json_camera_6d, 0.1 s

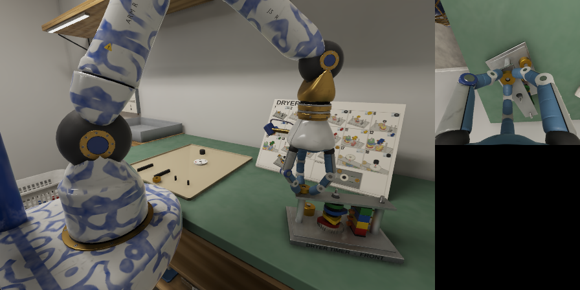R 189 90 437, 0 96 29, 94 -10 32, 21, tips 0 -18 145, 17 8 146, -16 10 146. Base. Camera 320, 0 -96 -29
{"arm": {"position": [0.189, 0.090, 0.437], "rotation": [-0.334, -0.270, 0.903, 0.943, -0.098, 0.319], "gripper": 0.021, "thumb": [0.000, -0.018, 0.145], "index": [0.017, 0.008, 0.146], "middle": [-0.016, 0.010, 0.146]}, "base": [0.000, 0.000, 0.000]}

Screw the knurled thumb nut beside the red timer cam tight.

{"arm": {"position": [0.188, 0.090, 0.437], "rotation": [0.165, -0.282, 0.945, 0.986, 0.045, -0.159], "gripper": 0.006, "thumb": [0.000, -0.010, 0.141], "index": [0.002, 0.005, 0.140], "middle": [-0.003, 0.000, 0.139]}, "base": [0.000, 0.000, 0.000]}
